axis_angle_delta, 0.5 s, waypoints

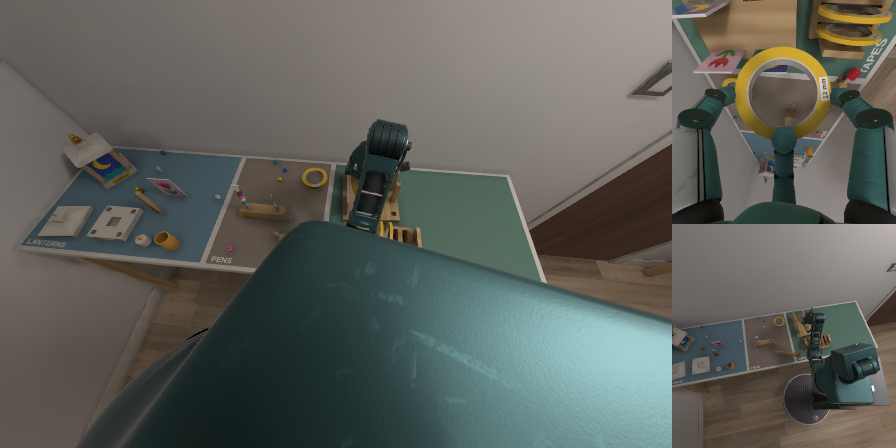R 132 -474 231, 37 -1 -93, 25 96 9, 86, tips 0 -67 155, 56 32 155, 18 -11 99. Base. Head -72 61. Camera 49 -62 740, 15 -46 -88, -95 -31 0

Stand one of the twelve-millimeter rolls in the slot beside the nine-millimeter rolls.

position: 0.1 0.0 0.0; rotation: -0.14 0.99 0.04 0.1; gripper: 7.1; thumb: 0.0 1.2 0.1; index: -1.6 -0.9 0.1; middle: 0.0 0.0 0.1
base: -9.3 0.0 0.1
